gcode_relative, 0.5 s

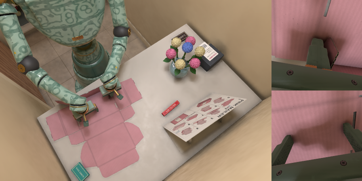R 505 -76 15, 1 0 -100, 24 -97 0, 99. L 429 81 20, 0 -7 -100, 17 -98 7, 0. Base. Camera 859 107 1148, -34 10 -94, 31 95 -1

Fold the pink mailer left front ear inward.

T1 G91 G1 X0.0 Y0.0 Z0.0 A0.0 B0.0 C0.0 S100.0
T2 G91 G1 X-22.9 Y-48.4 Z-0.2 A-4.9 B-0.8 C0.1 S0.3
